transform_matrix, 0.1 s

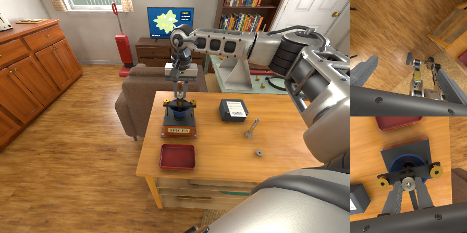R 508 -258 218, 0 0 -100, 49 87 0, 25. L 417 288 426, 0 0 -100, 0 -100 0, 110. Base. Head -27 46. Camera 112 -36 550, 62 -31 -72, -45 -89 0
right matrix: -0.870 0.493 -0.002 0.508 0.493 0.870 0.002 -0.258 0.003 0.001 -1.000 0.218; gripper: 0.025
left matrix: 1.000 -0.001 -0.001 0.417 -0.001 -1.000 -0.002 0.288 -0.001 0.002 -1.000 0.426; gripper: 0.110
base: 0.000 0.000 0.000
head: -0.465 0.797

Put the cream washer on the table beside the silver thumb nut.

right matrix: -0.870 0.493 0.000 0.506 0.493 0.870 0.002 -0.259 0.001 0.001 -1.000 0.243; gripper: 0.020
